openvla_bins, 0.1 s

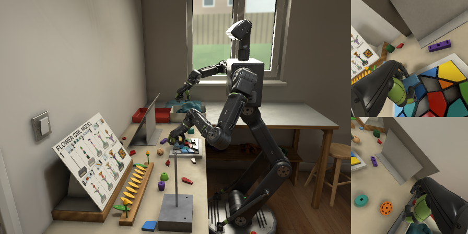R 52 -106 1836, 2 95 31, -98 8 -20, 21, tips 16 21 107, 17 72 108, 6 43 74, -10 40 66, -22 39 60. L 6 174 1500, 2 95 31, 100 -5 7, 15, tips 17 -26 107, 17 -67 107, 7 -44 63, -10 -42 56, -22 -42 51. Base. Camera 1438, -2 -95 -31

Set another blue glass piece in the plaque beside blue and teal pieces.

128 128 128 128 128 128 57 128 128 128 128 128 128 128 128 128 128 128 128 128 128 128 128 130 129 128 128 128 0 128 128 128 128 128 128 128 128 128 128 128 128 128 128 128 128 128 128
